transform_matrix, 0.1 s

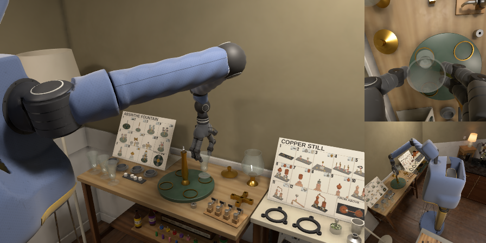R 813 -416 169, 0 0 -100, -91 42 0, 58, tips 0 -41 176, 15 39 178, -15 40 178. Base. Camera -539 -864 891, 87 36 -35, 36 -93 -6
matrix: -0.419 -0.908 -0.003 0.813 -0.908 0.419 0.002 -0.416 -0.001 0.003 -1.000 0.169; gripper: 0.058; thumb: 0.000 -0.041 0.176; index: 0.015 0.039 0.178; middle: -0.015 0.040 0.178
base: 0.000 0.000 0.000

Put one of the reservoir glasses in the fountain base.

matrix: -0.419 -0.908 -0.002 0.814 -0.908 0.419 0.002 -0.417 -0.001 0.003 -1.000 0.160; gripper: 0.044; thumb: 0.000 -0.029 0.174; index: 0.015 0.029 0.176; middle: -0.015 0.030 0.176
